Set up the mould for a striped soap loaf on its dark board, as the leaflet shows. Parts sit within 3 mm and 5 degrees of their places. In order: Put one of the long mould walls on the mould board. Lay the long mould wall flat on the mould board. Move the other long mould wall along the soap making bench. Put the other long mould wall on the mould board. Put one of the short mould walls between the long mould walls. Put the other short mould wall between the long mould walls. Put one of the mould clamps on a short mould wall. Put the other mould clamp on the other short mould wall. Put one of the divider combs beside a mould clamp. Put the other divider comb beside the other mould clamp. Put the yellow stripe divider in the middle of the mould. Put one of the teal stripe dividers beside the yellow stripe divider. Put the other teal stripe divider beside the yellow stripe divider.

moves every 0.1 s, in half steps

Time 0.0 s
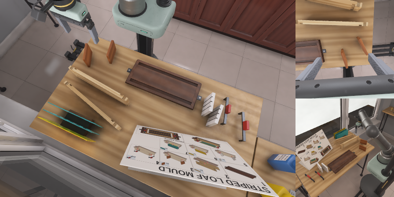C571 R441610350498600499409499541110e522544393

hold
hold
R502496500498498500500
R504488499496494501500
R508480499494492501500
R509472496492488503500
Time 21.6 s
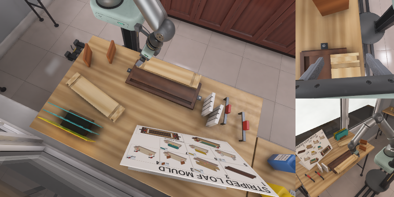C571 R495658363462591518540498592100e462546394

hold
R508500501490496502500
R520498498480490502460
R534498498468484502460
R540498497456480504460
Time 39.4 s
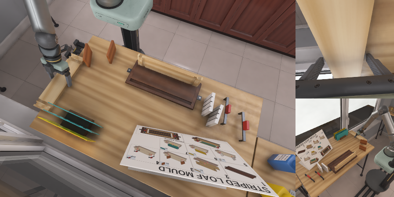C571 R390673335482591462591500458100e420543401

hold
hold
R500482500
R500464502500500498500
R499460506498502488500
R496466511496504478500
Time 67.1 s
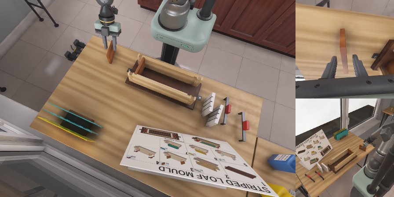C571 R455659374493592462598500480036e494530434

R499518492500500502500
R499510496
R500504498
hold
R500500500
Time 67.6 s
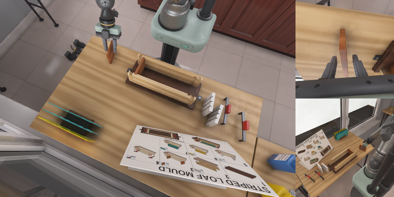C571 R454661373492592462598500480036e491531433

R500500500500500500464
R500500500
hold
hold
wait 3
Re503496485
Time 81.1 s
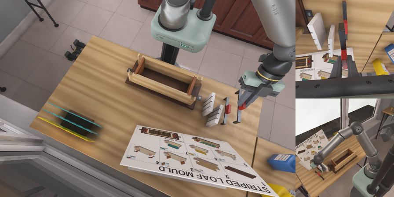C571 R589632292489591459596499473011e535535366

R415502569500512500500e478456577
R415504569500510502500
R419504566502510502500
R422506563502510500500
R427508558500510500500
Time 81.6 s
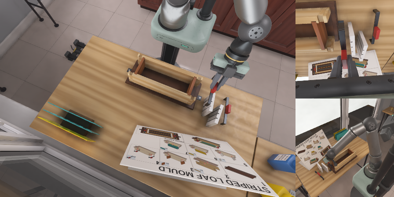C571 R566634309485591461593500463011e532524388

R445514545500508500500
R465518529500506500500
R482516513
R494512503
hold
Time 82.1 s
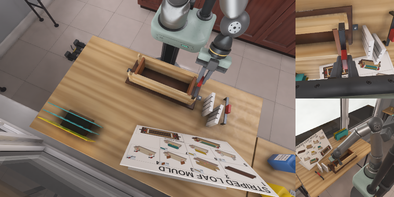C571 R557638316483591461591500459011e533522395

R500502500
hold
R500500500
hold
hold
R500508500
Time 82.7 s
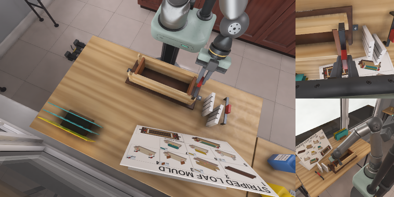C571 R557638316483591461591500459011e533522394

R502518498
R502522498
R500524500
R500532502
R500538500
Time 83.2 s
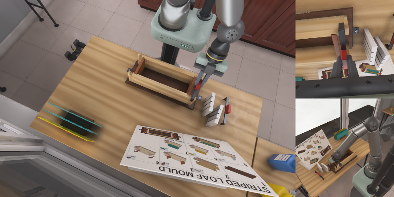C571 R557645316483591461591500459011e532524388

R500530500502500500500
R500516500
R500506500
R500504502
hold
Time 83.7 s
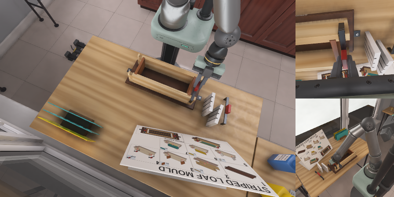C571 R557649316483591462591500459011e532525383

hold
R500504500500500500512
hold
hold
hold
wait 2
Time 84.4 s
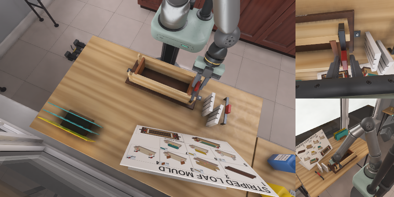C571 R557649316483591462591500459023e532526383

R500478500
R500456500e499484539
R498446500
R498448498
R502462500
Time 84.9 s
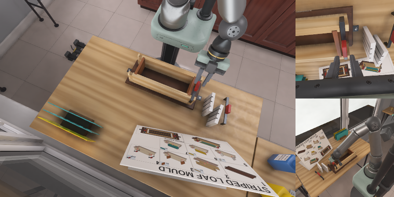C571 R557639316483591462591500459023e532522393

R502480502
R500492500
hold
hold
hold
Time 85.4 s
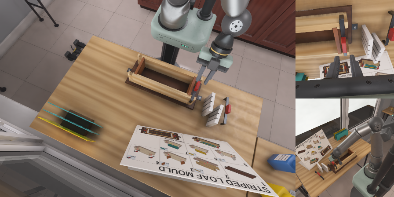C571 R557636316483591462591500459023e533521396

B500496500
B500487500
B500474500
B500462500
B500452500
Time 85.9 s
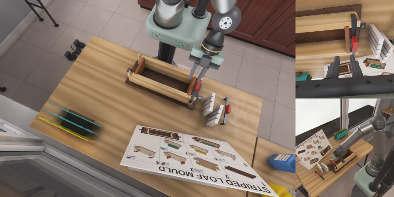C571 R550636319483591462591500459023e524521400

B500444500
B501439500
B501438500
B500440500
B500446500
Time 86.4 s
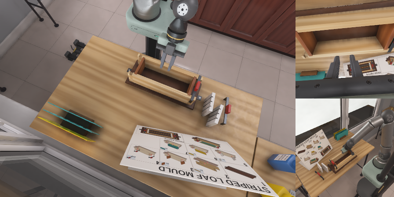C571 R518636333483591462591500459023e494521413

B500454500
B500464499
B500476499
B500489500
hold
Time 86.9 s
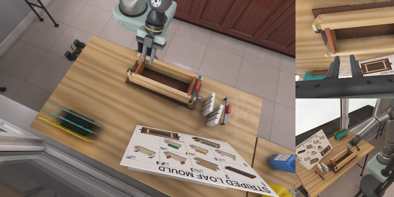C571 R502636341483591462591500459023e478521420

hold
hold
hold
hold
R519500492500498498500
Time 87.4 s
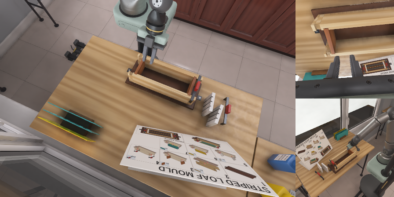C571 R503636340483591462591500459023e479521420

R539500483
R564502470499498496500
R580502461497496494510
R590502457497494494500
R594502456499494494500
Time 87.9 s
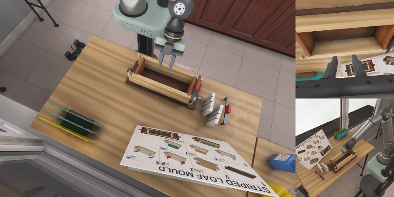C571 R523636331488591460593495463033e479526407

R596502456499494494500e513534428
R596502456497496496500e519538429
R594500456497496496500
R596500456497494496500
R593502454
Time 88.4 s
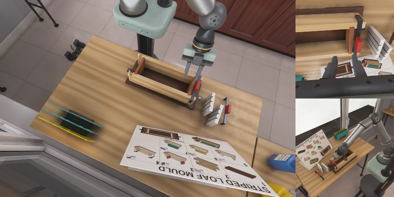C571 R549637320493591458594492467033e487536388

R593502454498496500500
R594502456498496500500
R594500456498496502500e558556451
R592500457499496504500e565562453
R590504457499498506500
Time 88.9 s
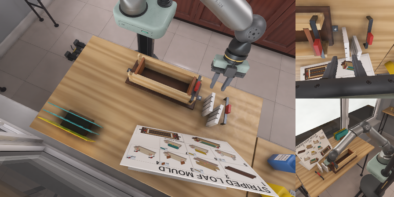C571 R575637308492590458595494470033e503551374

R590510457499498506500
R584518458499498506500
R571534465497498507500
R558548473497498505500
R538552483498498502500
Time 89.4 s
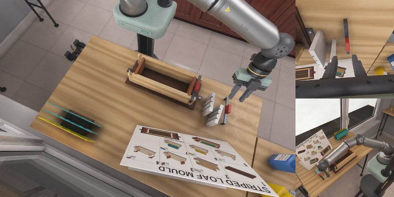C571 R595646299487590457596500471033e525571369

R517546491
R505532495
R500518498e499512492
R500508500
hold
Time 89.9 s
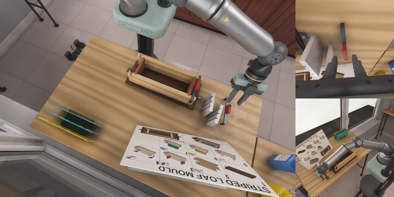C571 R597652299487589457596500471033e528577368

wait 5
R502500500
hold
hold
hold
R496518491
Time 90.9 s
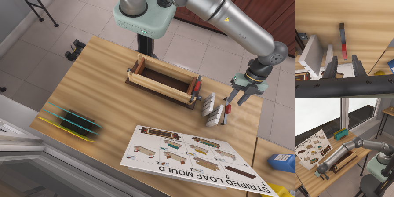C571 R597652299488589457596500471033e528577368

R495536483
R492544479500500502500
R492540479
R495532485
R498518490
